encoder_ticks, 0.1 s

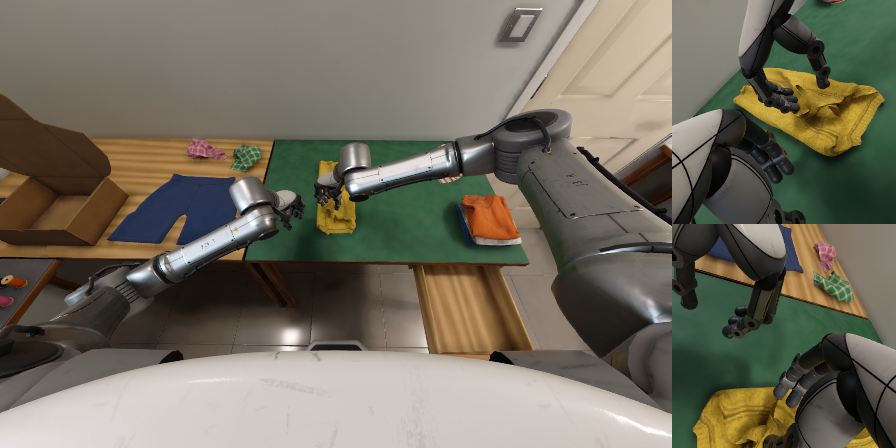R joints 76 34 -98 98 54 -40 44, 616 23 887, -9 -12 -99, 59 80 -15, 37, tips 14 24 134, 25 77 135, 6 77 135, -11 78 131. L joints 25 40 -48 121 26 -75 42, 547 140 886, -7 -1 -100, -91 41 7, 37, tips 14 -24 134, 24 -77 135, 7 -77 135, -11 -77 131. Torso joints 810. Base. Head 0 56. Camera 127 1 1496, 55 0 -83, 0 -100 0
2908,2431,929,3165,2665,1596,2549,37,14,24,134,25,77,135,6,77,135,-11,78,131,2328,2504,1506,3428,2341,1198,2522,37,14,-24,134,24,-77,135,7,-77,135,-11,-77,131,810,0,0,2048,2050,2686

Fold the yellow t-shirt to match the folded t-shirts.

2855,2476,961,3229,2553,1540,2684,37,15,24,134,25,77,136,6,77,135,-11,78,132,2336,2484,1496,3422,2326,1181,2533,37,14,-24,134,24,-77,135,7,-77,135,-11,-77,131,810,0,0,2048,2050,2686
